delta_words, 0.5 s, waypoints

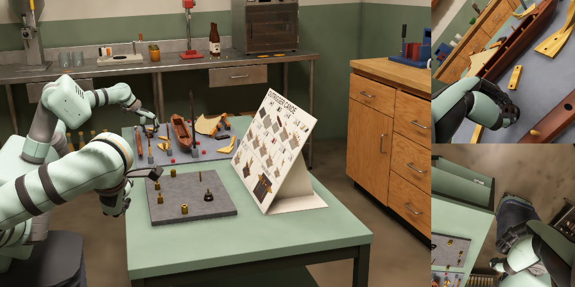R -196 393 875, 13 20 97, -41 90 -13, 20, tips 13 23 105, 20 55 105, 5 56 105. L -307 597 1936, 0 100 0, -98 0 -20, 15, tips 13 -24 105, 20 -50 106, 6 -54 105. Base. Camera 626, -1 32 95, 100 5 0

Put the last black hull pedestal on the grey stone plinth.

R near 1 open 1t500500500m500500500 L up 16 close 15t502487496i499506498m499505498 B500500500
